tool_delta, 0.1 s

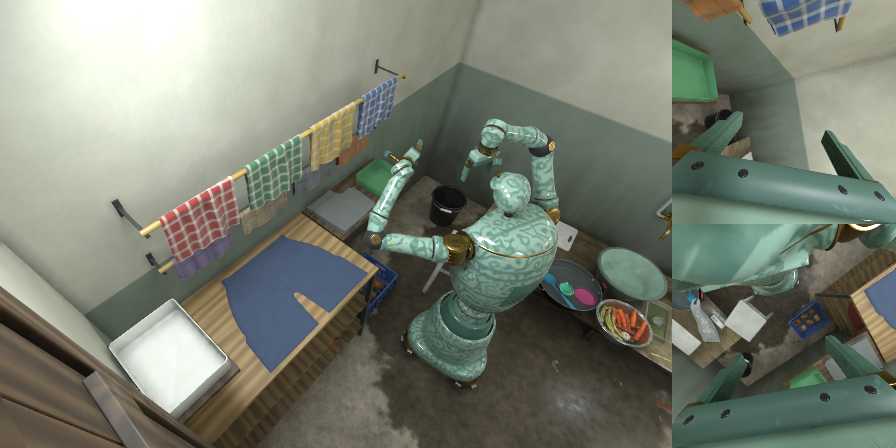R 612 954 1098, 0 100 0, -91 0 -41, 110. L 373 979 1267, 34 22 92, 51 -86 2, 110. Base. Camera 2275, 3 76 65, 100 -4 0

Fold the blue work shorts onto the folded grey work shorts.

R500500500 L441446560522475512500 B500500500
